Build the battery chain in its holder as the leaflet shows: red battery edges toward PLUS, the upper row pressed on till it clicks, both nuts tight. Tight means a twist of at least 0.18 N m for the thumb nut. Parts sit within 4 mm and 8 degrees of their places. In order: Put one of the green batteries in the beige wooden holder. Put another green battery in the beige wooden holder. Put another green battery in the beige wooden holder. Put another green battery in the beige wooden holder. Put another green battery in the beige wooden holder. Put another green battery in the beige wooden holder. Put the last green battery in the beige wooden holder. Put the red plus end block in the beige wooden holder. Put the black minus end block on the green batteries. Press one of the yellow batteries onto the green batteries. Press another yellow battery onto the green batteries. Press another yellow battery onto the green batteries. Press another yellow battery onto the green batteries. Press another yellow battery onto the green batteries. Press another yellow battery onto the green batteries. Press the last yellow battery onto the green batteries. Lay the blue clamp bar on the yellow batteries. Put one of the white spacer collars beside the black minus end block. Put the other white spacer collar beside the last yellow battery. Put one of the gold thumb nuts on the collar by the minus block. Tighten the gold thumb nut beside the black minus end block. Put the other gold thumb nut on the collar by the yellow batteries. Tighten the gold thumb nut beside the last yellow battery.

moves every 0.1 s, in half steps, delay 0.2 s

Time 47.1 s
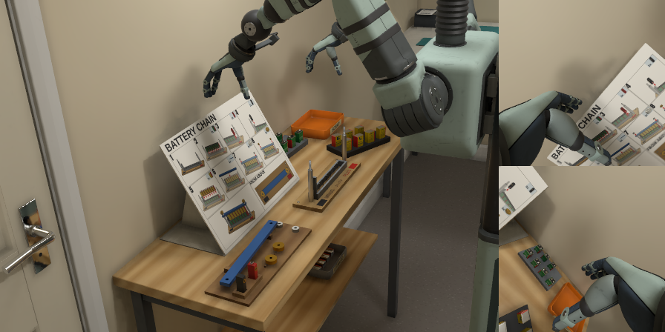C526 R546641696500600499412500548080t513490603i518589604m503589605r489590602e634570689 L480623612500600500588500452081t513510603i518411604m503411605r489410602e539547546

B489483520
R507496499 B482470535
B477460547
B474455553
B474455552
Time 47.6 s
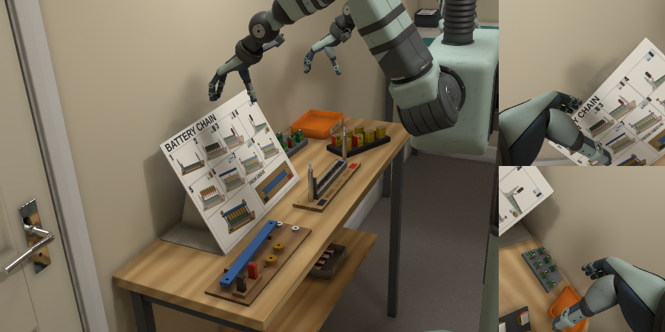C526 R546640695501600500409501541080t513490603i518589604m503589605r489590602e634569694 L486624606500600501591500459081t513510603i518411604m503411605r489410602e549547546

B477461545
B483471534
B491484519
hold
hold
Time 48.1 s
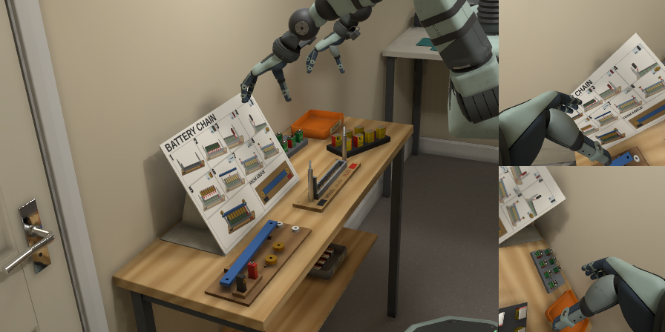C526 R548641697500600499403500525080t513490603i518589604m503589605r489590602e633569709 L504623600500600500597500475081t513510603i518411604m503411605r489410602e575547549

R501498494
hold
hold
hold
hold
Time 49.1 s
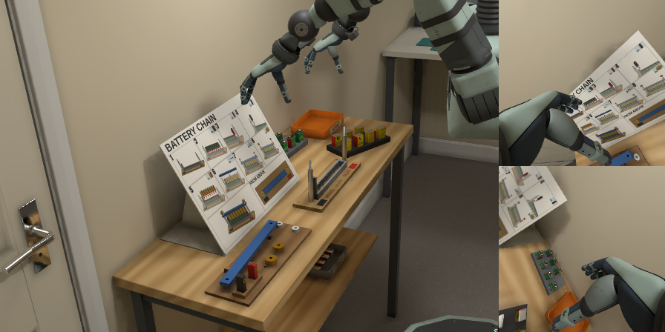C526 R547641696500600499403501525080t513490603i518589604m503589605r489590602e633569711 L503624598500600500597500475081t513510603i518411604m503411605r489410602e577547549

Rm501500500r500468497
Ri502500500m502500500r501447475
Rr502456458
Rr501479463
Rr501496480
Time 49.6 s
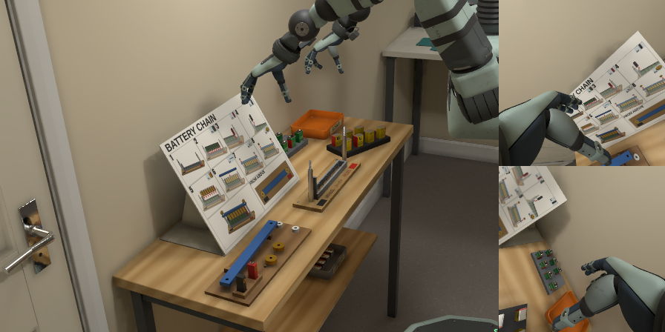C526 R547641696500600499403500525080t513490603i519589604m505589605r491544588e633569711 L503623599500600500597500475081t513510603i518411604m503411605r489410602e577547549

hold
Rr500500495
R495494494t500503501i500494501m500497500 L505504488
R485484484500502500500t500507501i500490501m500493500 L509510470500502500500
R464488472498506501500t500509501i500489500m500490500 L511518450500504500500
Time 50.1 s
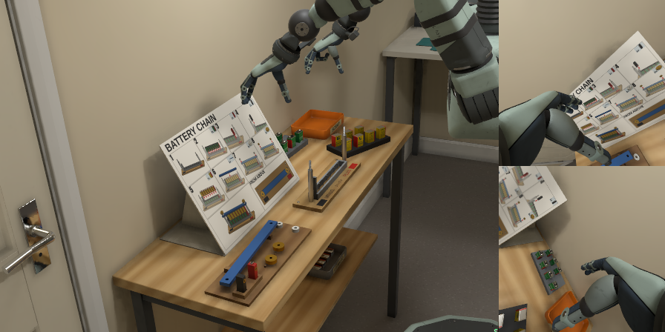C526 R546640696500600499403500525080t513490603i520587605m505589605r491533556e633569710 L503624598500600500597500475081t513510603i518411604m503411605r489410602e577547549

R444504460494510502500t500510500i500490500m500489500 L512526433500506500500
R421518461493514504500t500510500i500490500m500489500 L513532417500508500500
R399524471491520505500t500511500i500490500m500489500 L515536408500510500500
R385524483488522507500t500511500i500489500m500490500 L520540401500514500500
R381520494486524509500t500512500i500495500m500490500 L523542396500516500500
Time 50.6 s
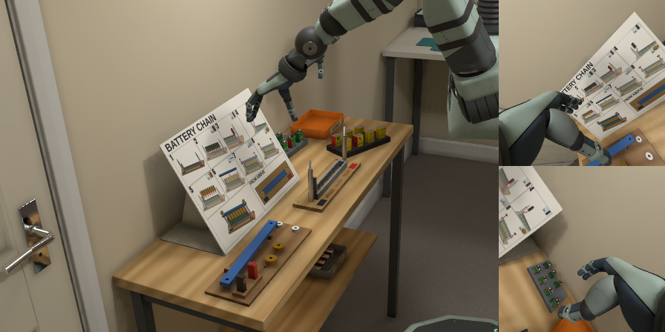C526 R531642688499600495406501534056t513504604i520571605m505574605r491533556e619565704 L506630582500600500595500470081t513510603i518411604m503411605r489410602e578547537

R390532502488524507500t500506500i500495500m500495500 L523542393500516500500
R407558504489522509500t500503500m500495500 L523542393500516500500
R436574504494518508500t500503500 L522540404500516500500e520532429
R473572504497510505500t500507499i500496499m500496499r500500499 L519532422499512498500e514498491
R497566505498504504500t500501500i500499500m500499500r501500500 L515524433499510498500e505484522
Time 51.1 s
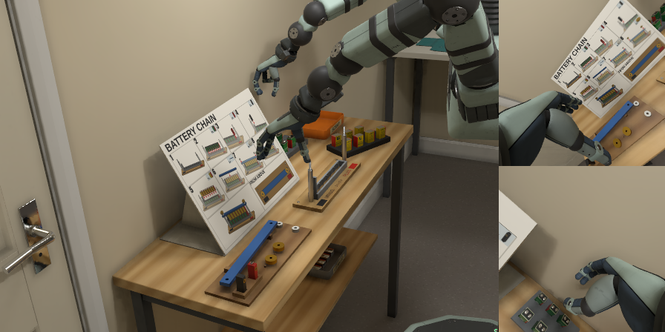C526 R501654686491598484415501553034t513515605i520561605m505562605r491533556e592574692 L511643553499600501590501456081t513510603i518411604m503411605r489410602e582554512

R503568510t499500500i500501500 L515522436500510500500e497494513
R501572507t500499500 L516530428500510500500e491502502
R500568503i500501500m500503500 L515534420500508500500e483506504
R498556501r499500500 L512530426500506500500e478508505
R500538503 L510524440500506500500e477508506
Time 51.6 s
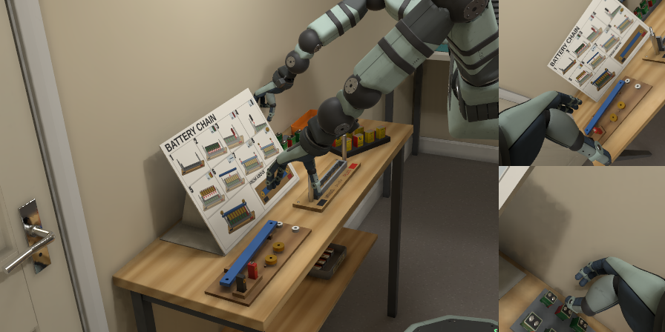C526 R499674686488598483417500556029t512518604i520561605m505559605r492533556e584586692 L515651532500600500585500447081t513510603i518411604m503411605r489410602e585554510

R501518504m501504501 L511516457e477508506
L508510472497502500500e482506507
Rm501504500 L505504488e488504505
Rm500504500 L503500497500500500500e494504502
hold
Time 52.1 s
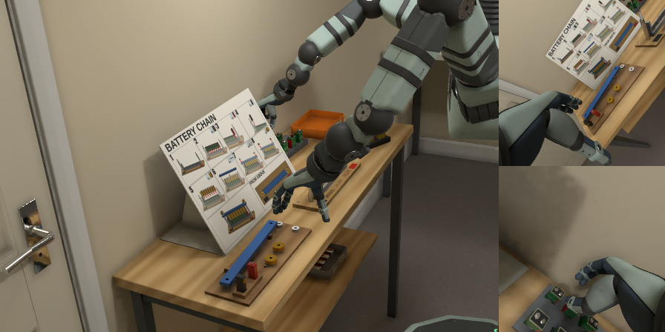C526 R499681686488598483417499556029t513518604i520561605m506560605r491533556e582592692 L517657519500600500582500443081t513510603i518411604m503411605r489410602e579556512

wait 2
Rm500504500
L501498504
L501496504
Rm500505501
L503498503
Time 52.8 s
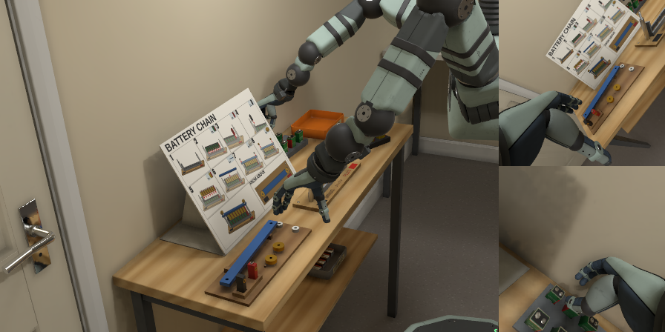C526 R499681686488598483417499556029t513518604i520561605m505560605r491533556e582592692 L517657519500600500582500443081t513510603i518411604m503411605r489410602e579556512

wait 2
R494506499
R488518492499500498500
R486530489
R487540490
R489542496
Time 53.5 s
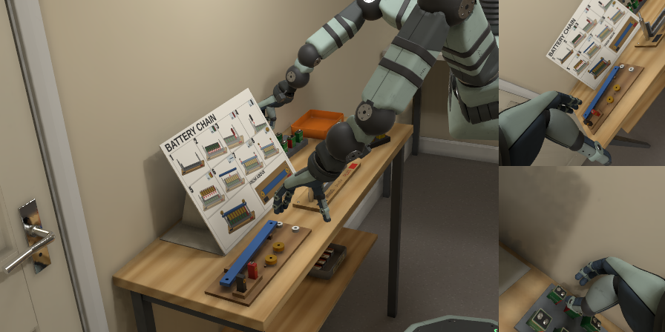C526 R499683685488598483417500556030t513518604i520561605m505561606r491533556e580593691 L517656519500600500582500443081t513510603i518411604m503411605r489410602e579556512

R494540502
R497532505m501506500
R498522507m500503500
R498512507t500503500i500496500m500496500
R497506505t500507500i500493500m500495500
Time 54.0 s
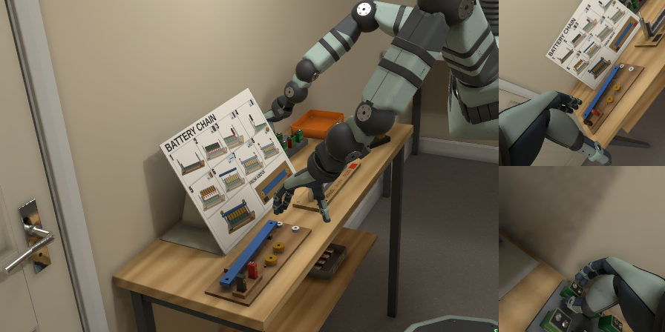C526 R497694682488598483418500557029t513518604i520561605m505559605r491533556e577601688 L517656519500600500582500443081t513510603i518411604m503411605r489410602e579556512

Rt500510500i500490500m500495500
Rt500504500i500496500m500495500
R503496503i500495500
Rt501509497i499496499m500495498r500501499
R504486502t503524491i498489496m499490495r500500498
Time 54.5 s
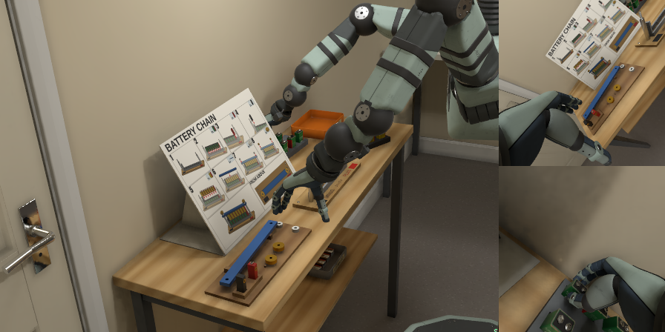C526 R497696683488598483417500556015t513525605i520553605m505552605r491533556e576602688 L516656519500600500582500443081t513510603i518411604m503411605r489410602e579556512

R503470500t504534483i497484493m499485491r500500497
R504452499t504532484i498485493
R505436496i498484493m499485492r500500498e513466510
R517424483t503530486m499485493r500500498e520450509
R535418467t503528487i498485494m500486493r500500498
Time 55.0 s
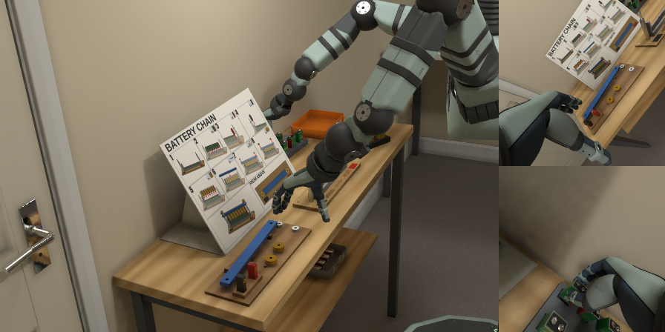C526 R497690683489598483417500556011t513527604i519551605m505551605r491534553e578598689 L517656519500600500582500443081t513510603i518411604m503411605r489410602e579555512

R551424443499498498500t502526488m502487494r500500498
R567434424499496498500t502525489i500486495m501488494r500501498
R575446415500496500500t501523491i500487496m500489495r500501498
R577454411500496500500t501522491i499489496r500501498
R576462407500496500500t501521492i498490496m498490495
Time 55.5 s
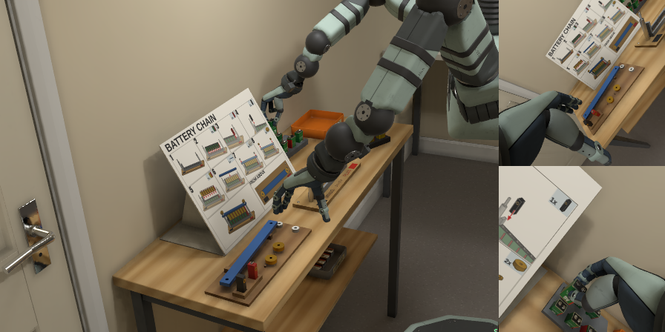C526 R510668669489598482416500554011t513527604i519551605m506551605r491534549e586578689 L517656519500600500582500443081t513510603i518411604m503411605r489410602e579555512

R576464404499496498500t501519493i499491497m499491496r500501499
R570470399499496498500t501518493r500501499e496464444
R560478394500496500500t501519493r500501499e486472429
R541496392500496500500
R516516396m499490495
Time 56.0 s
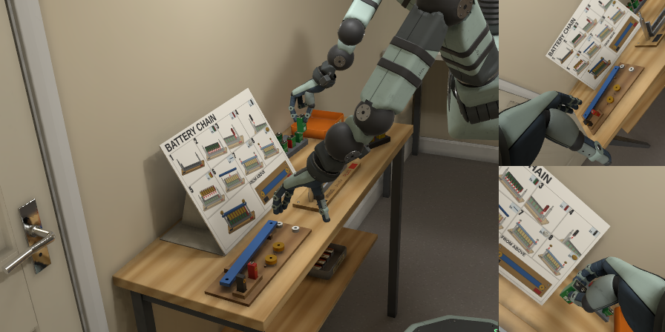C526 R528659645489598482414500552012t513526604i520551605m506551605r491536547e588567679 L517656519500600500582500443081t513510603i518411604m503411605r489410602e579556512

R503534418499498498500
R498548444
R500548472498498501500
R502540493
R504524502t502520493
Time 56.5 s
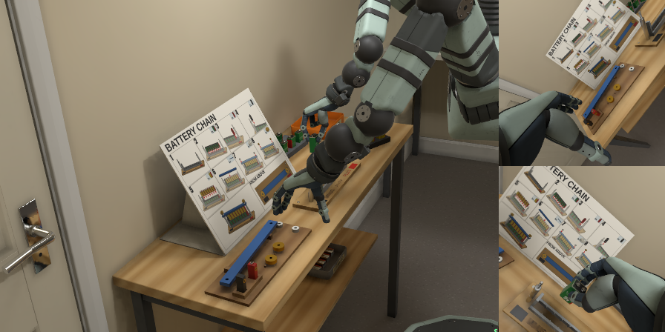C526 R533665620491598482413501549012t512526604i520551605m505551605r491536547e579569657 L517657519500600500582500443081t513510603i518411604m503411605r489410602e579555512

hold
R503500500
hold
hold
hold
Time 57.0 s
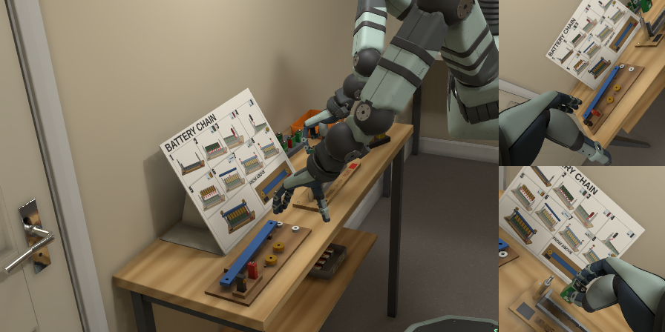C526 R533671619490598481413501549012t512526604i520551605m505551605r491536547e576573655 L517656519500600500582500443081t513510603i518411604m503411605r489410602e579555512

R503498503
R504498505
hold
hold
R506518498501500502500
R509540495
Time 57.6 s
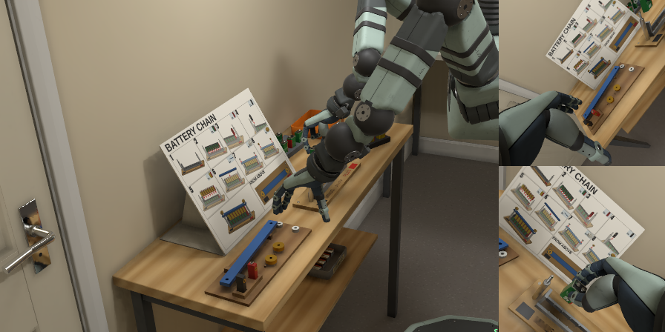C526 R533671619490598481413501549012t512526604i520551605m505551605r491536547e576573655 L517656519500600500582500443081t513510603i518411604m503411605r489410602e579555512

R508554494504500502500t503519493
R505556496505500503500
R504550499
R503536500501500502500
R504518502
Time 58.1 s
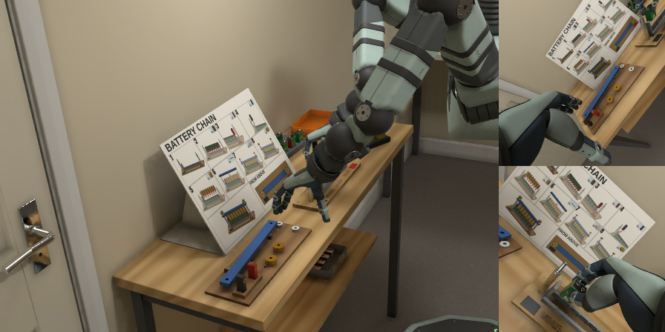C526 R534684618489598484413498549012t513526604i520551605m505551605r491536547e571583648 L517657519500600500582500443081t513510603i518411604m503411605r489410602e579555512

R503504503t502520493
hold
hold
hold
R500500497500498500500
R499502493497498500500
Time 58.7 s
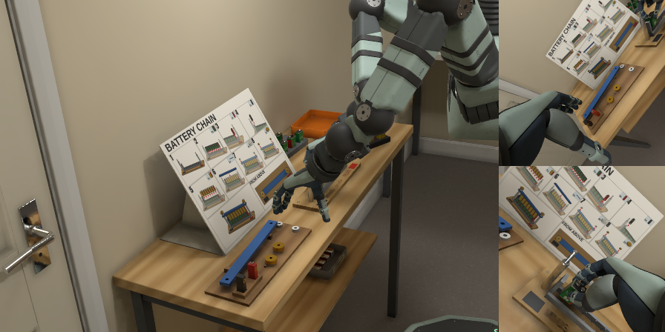C526 R534687618488598484413497549012t513526604i520551605m505551605r491536547e570585647 L517656519500600500582500443081t513510603i518411604m503411605r489410602e579555513

R498504491497498500500
R498504494497496500500
R499506496
R502508499
R503510500
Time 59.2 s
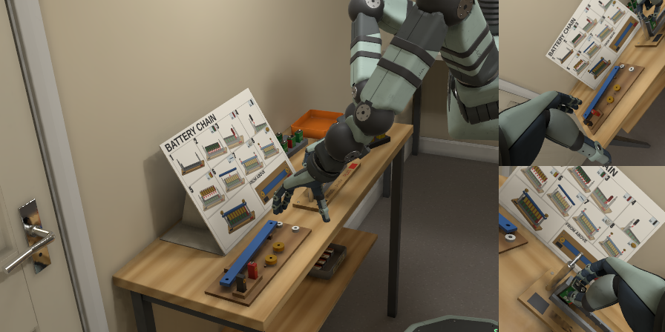C526 R533688616489598482412499547012t513526604i520551605m505551605r491536547e570586647 L517656519500600500582500443081t513510603i518411604m503411605r489410602e579555512

R503510500
R501510502
R503510503
R504508502
R503508500
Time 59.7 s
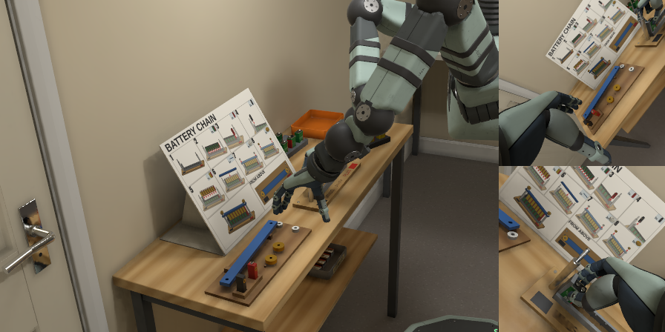C526 R533691616489598482412499547012t513526604i520551605m505551605r491536547e569589646 L517656519500600500582500443081t513510603i518411604m503411605r489410602e579555512

R501508502
R501506502
hold
R504500502
hold
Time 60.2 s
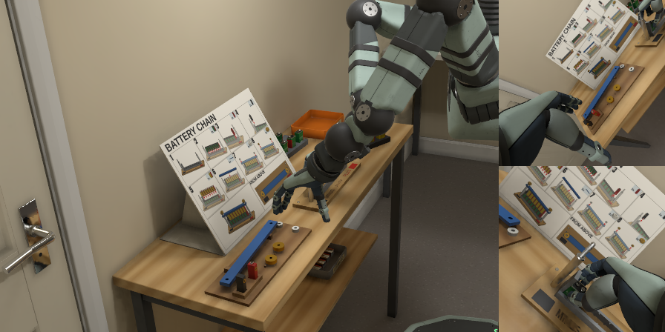C526 R533694616489598482412499547012t513526604i520551605m505551605r491536547e568591646 L517656519500600500582500443081t513510603i518411604m503411605r489410602e579555512

hold
Rt501516495i498493498m499493497
R501500502t500506498i499497499m500497499
Rt500499500i501500500m501500500
R501500502500502500500i501501500m500501500
hold
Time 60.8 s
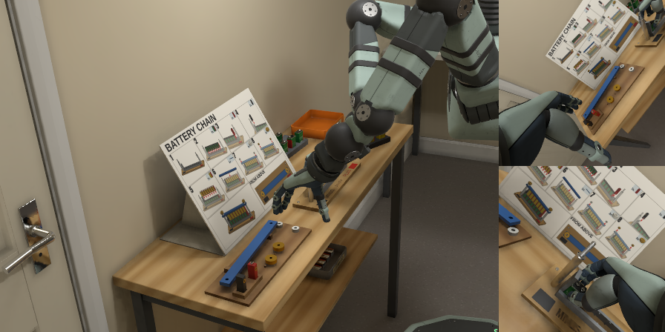C526 R533694616489598482412499547013t513526604i520552605m505551605r491536547e568591646 L517656519500600500582500443081t513510603i518411604m503411605r489410602e579555512

R503500500t500500499i500501500m500501500
Rt500498500i500503500m500503500
R504496502t500494500i500506500m500507500r500499502
R504476505i499506500r500498505e503486513
R506454511500498500500t500497500r500498505
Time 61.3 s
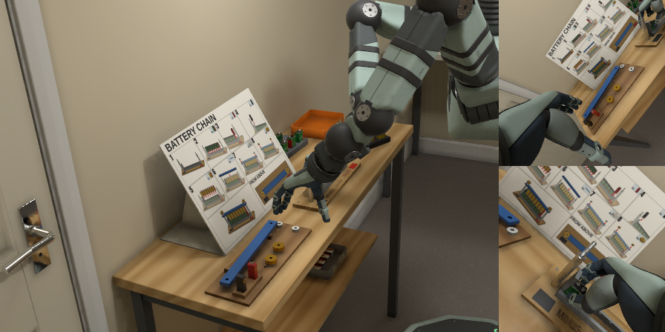C526 R533694616489598482412499547019t513523604i521554605m506554605r491536547e568591646 L517656519500600500582500443081t513510603i518411604m503411605r489410602e579555512

R514442530502500499500r500499505
R519438554503502497500r500500504
R513442580505504496500
R503454598507504496500t500499500i500501500m500501500
R479476607511506494500
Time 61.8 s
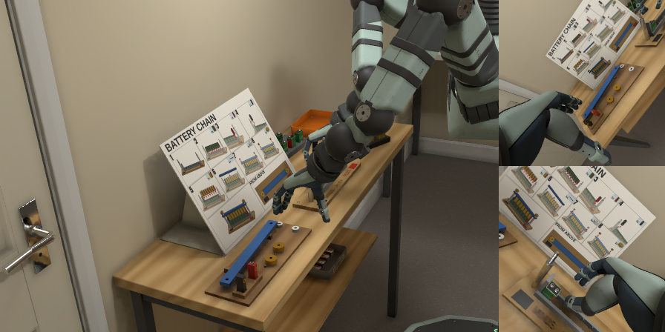C526 R535681625490598484412499548028t513519604i520559605m505559605r491534554e572581653 L517656519500600500582500443081t513510603i518411604m503411605r489410602e579555512

R453496610511508491500
R437510606509508492500e507522562
R430520601511506494500e497534547
R432522594511506494500
R439520586508506494500
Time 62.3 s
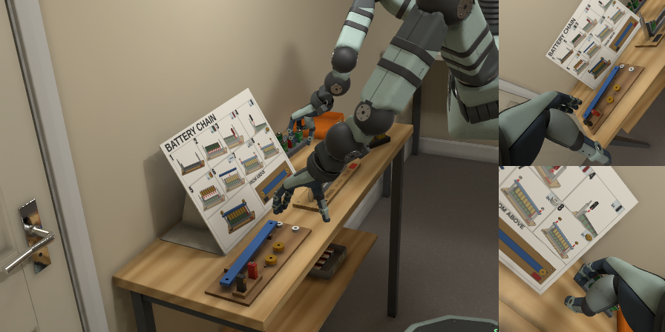C526 R524678654496600493415500553030t513518604i520560605m505560605r491534555e578577673 L517656519500600500582500443081t513510603i518411604m503411605r489410602e579555512

R447520571507504496500
R457518558504502499500
R472520541
R485520525502500499500
R495512512
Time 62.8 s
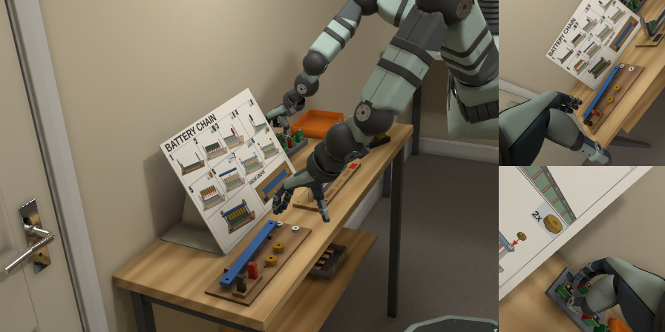C526 R508685675500600500417500556030t513518604i520560606m505560605r491534555e575587678 L517656519500600500582500443081t513510603i518411604m503411605r489410602e579555512

hold
hold
hold
R501498502
R501502502
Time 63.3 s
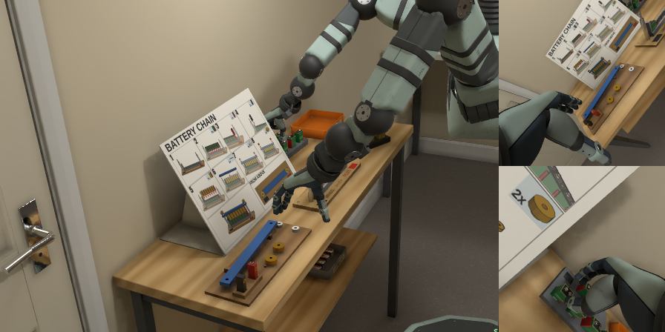C526 R507687676501600500417500556030t513518604i520560606m505560605r491534555e574589678 L517656519500600500582500443081t513510603i518411604m503411605r489410602e579555512

R503512503500500503500
R503524503
R505530503
R504530502
R501522502
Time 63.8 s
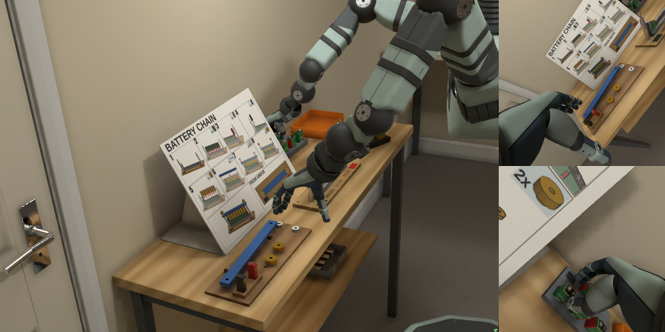C526 R507691676500600500417500556030t513518604i520560606m505560605r491534555e574591678 L517656519500600500582500443081t513510603i518411604m503411605r489410602e579555512

R501516502t500501500i500498500m500498500
R503508500t500505500i500494500m500495500
Rt500508500m500492500
R503500503t500510500i500494500m500495500
R503500503t500504500i500494500m500495500
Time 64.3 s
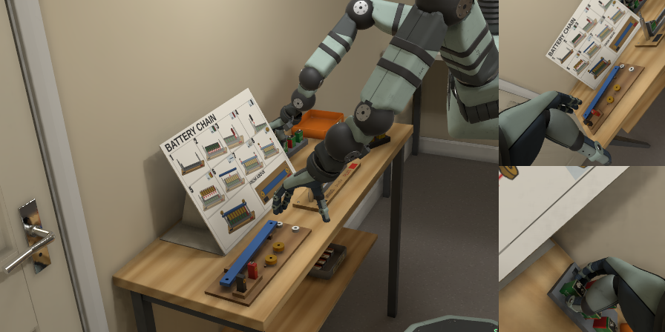C526 R507696676500600500417500556021t513522604i520556606m505556605r491534555e572595677 L517656519500600500582500443081t513510603i518411604m503411605r489410602e579555512

Rt500499500i500497500m500498500
R503496500t501513495i499493497m499493497
R503486500t503528488i498488495m499488494r500500498
R504472499t504533484i498486494m499486493
R516464485i498485493m499485492r500500498
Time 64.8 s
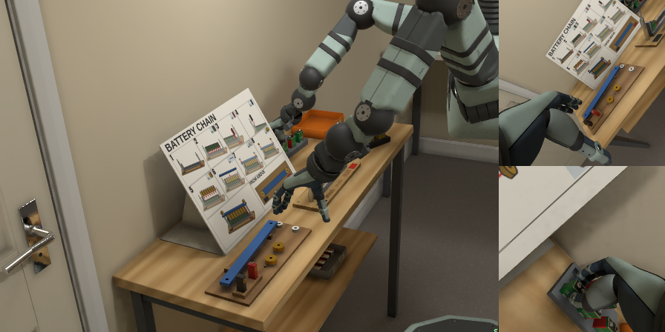C526 R507695676500600500417500556013t513526604i520551605m505552605r491534555e572595677 L517656519500600500582500443081t513510603i518411604m503411605r489410602e579555512

R527462467t504532484i497483493m499484492r500500498
R542472447500498500500t504530485i497484494r500500498
R555484432500496500500t503529486i497485494m503486493r500500498
R563490420500496500500t502528487m505489494r500500498
R569492410500496500500t501526488i498486495m503490495r500501498e493488459
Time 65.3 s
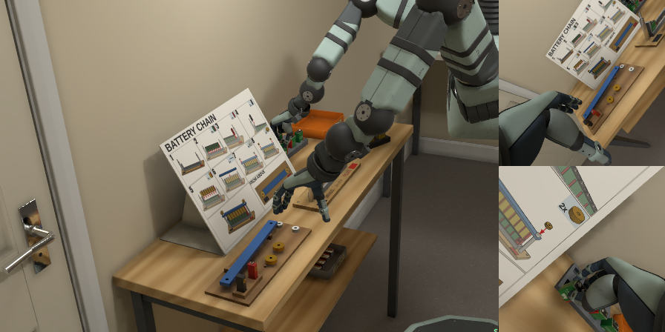C526 R514687667499600500417499555011t514527604i520552605m500549604r491534551e574587676 L517656519500600500582500443081t513510603i518411604m503411605r489410602e579555512

R566494404500496500500t500524490i499488496m500490496r500501498
R562494402500494500500t500523491m499490496r500501498
R549492405500494500500t500521492i498489496m499490496r500501498
R539492411t500520492i498490496m499490495
R528496423500498500500t501518493i498491497m500491496
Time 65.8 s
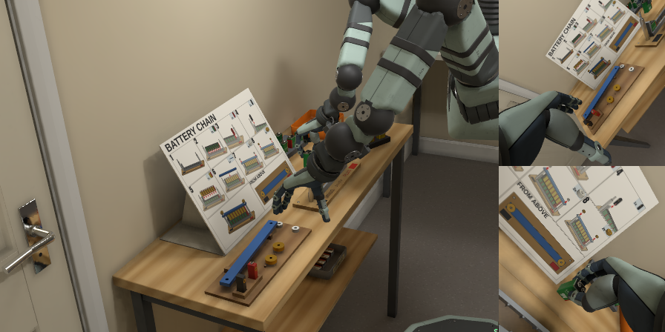C526 R532685642499600500414499551012t513527604i521551605m506552605r491535548e572583663 L517656519500600500582500443081t513510603i518411604m503411605r489410602e579555512

R521502437500498500500i498492497
R513512459499498498500
R508518478t501520493i498491497
R504512492t502521492i499490496m499490495
hold
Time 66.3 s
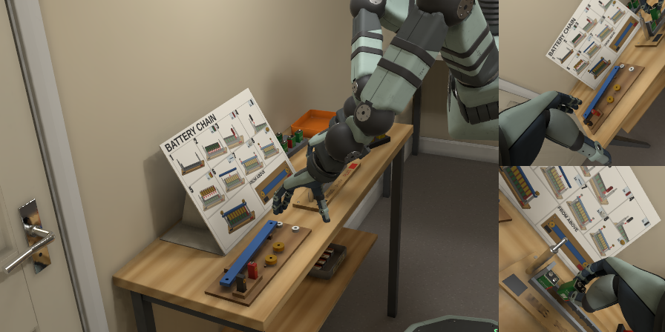C526 R537687624500600500413500549012t512527604i519551605m506552605r491536547e571584646 L517656519500600500582500443081t513510603i518411604m503411605r489410602e579555513

hold
Rt502522491m499489495
R503498500
R500500497503502500500
R499502493506504501500
R498504491506504501500
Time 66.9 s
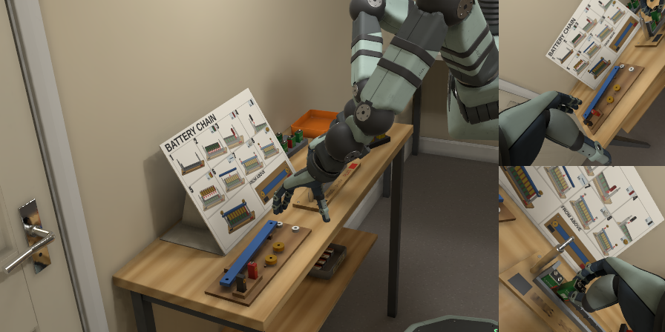C526 R537688623500600500413500549012t512527604i520551605m506552605r491536547e570585645 L517656519500600500582500443081t513510603i518411604m503411605r489410602e579555512

R498504491506504501500t503523491i498489497
R500506497
R503510500
R503510503t502521492i497490496
R503510503t502520492m499490495
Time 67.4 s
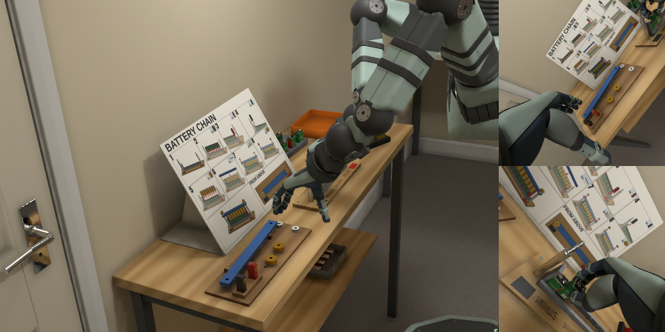C526 R536689621500600505415497552012t513527604i521551605m505552605r491536547e570588639 L517656519500600500582500443081t513510603i518411604m503411605r489410602e579555512

R503510500t502519493i498491496m499491496
R503510500e494518502
R503510500t502520492i499490496m500490495e492522509
R501508502t502522491i499489496m500489495e494518508
R501506502t502523491i498489496e495516507
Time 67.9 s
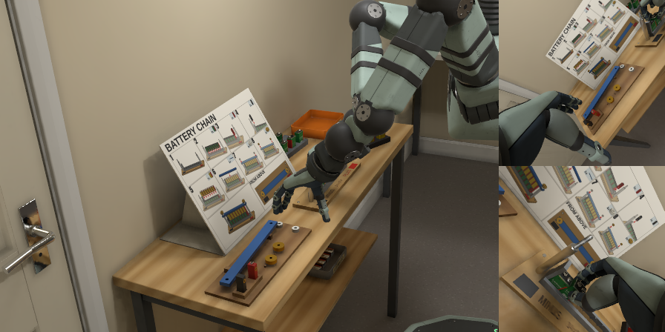C526 R536693621500600505415497552012t513527604i520552605m505552605r491536547e569592640 L517656519500600500582500443081t513510603i518411604m503411605r489410602e579555512

R504504502t502524490i498488496m499488495e497512505
hold
hold
R501500502t502522491i498489496m500489495
Rt501511497i499495499m500494498
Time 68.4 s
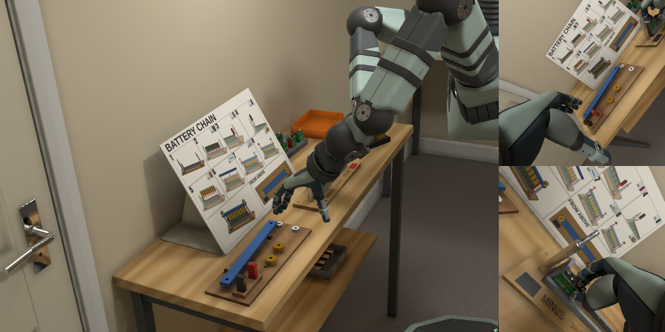C526 R536694621500600505415497552012t513527604i520551605m505552605r491536547e568594641 L517656519500600500582500443081t513510603i518411604m503411605r489410602e579555513

Rt501500500i500501500m499500500
Rt500499500m500501500
R503500500500502500500i500501500
Rt500500499i500501500m500501500
Rt500499500i500502500m500502500
Rt500495500i500505500m500505500r500500501
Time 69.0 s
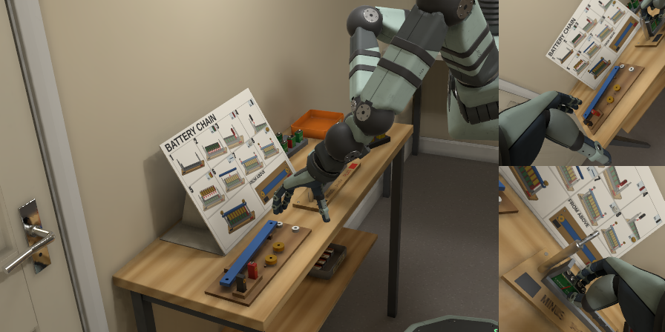C526 R536694621500600505415497553016t513525604i520553605m505553605r491536547e568594641 L517656519500600500582500443081t513510603i518411604m503411605r489410602e579555513

R503496503t500494501i500506500m500506500r500499504
R503476503i500504500r500498505
R501456504500498500500t500498500r500498506
R495450522m501500500
R488454549
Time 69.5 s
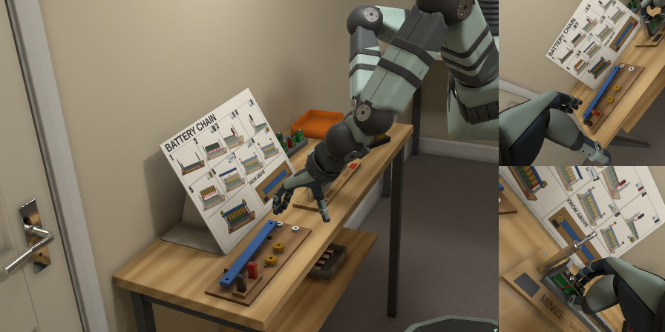C526 R536691622500600505415497553027t513519605i520559605m505560606r491534552e569590642 L517656519500600500582500443081t513510603i518411604m503411605r489410602e579555513

R477472579497502500500r500500501
R467492605t500499500i500501500m500501500
R464502617497502500500e511500599
R464502617497504500500e518504601
R464502617497504500500
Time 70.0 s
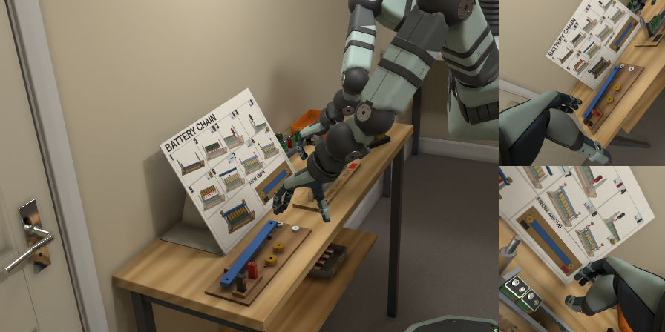C526 R531683638500600504415498553028t513519604i520560605m506560606r491534555e571584657 L517656519500600500582500443081t513510603i518411604m503411605r489410602e579555513

R464500617497502500500
R466500610497502500500
R470500599498502501500
R474502586498502501500
R480506571
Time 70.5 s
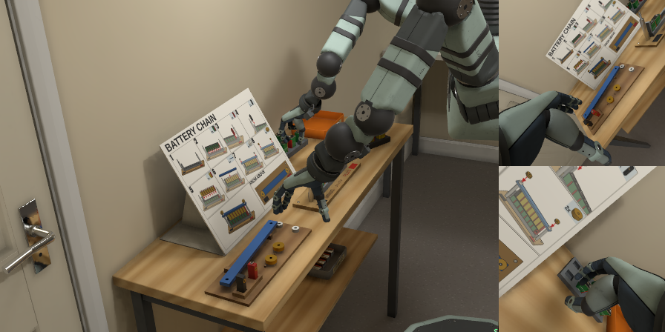C526 R520684670501600501417500555029t513518604i520560605m505561606r491534555e578585682 L517656519500600500582500443081t513510603i518411604m503411605r489410602e579556512

R488512549
R494516528
R497512513
hold
hold
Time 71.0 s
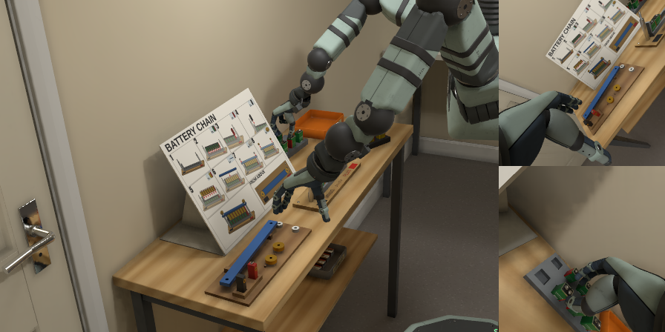C526 R514687686500600500417500556029t513518604i520560605m505561606r491534555e581589689 L517656519500600500582500443081t513510603i518411604m503411605r489410602e579556512

hold
hold
hold
R504498499
hold
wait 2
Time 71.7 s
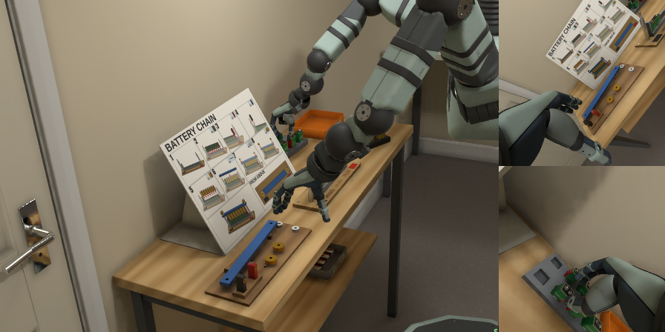C526 R514687686500600500417500556029t513518604i520560605m505561606r491534555e581589689 L517656519500600500582500443081t513510603i518411604m503411605r489410602e579556512

R500512503498502501500
R498524501
R498530501
R500526503
R503522500
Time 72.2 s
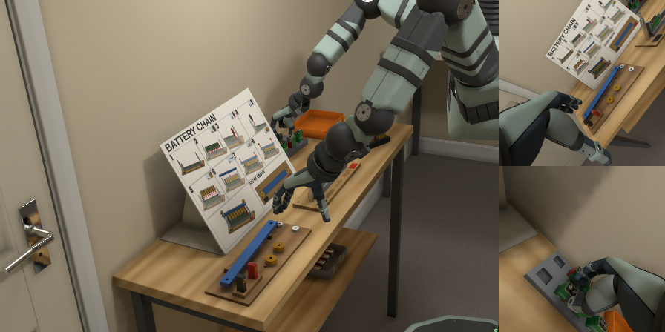C526 R513692686500600500418500557029t513518604i520560605m505561606r491534555e579592689 L517656519500600500582500443081t513510603i518411604m503411605r489410602e579556512

R503514500t500502500i500498500m500498500
R503508500t500505500i500494500m500494500
Rt500508500
R503500500t500504500i500494500m500494500
Rt500504500i500494500m500494500
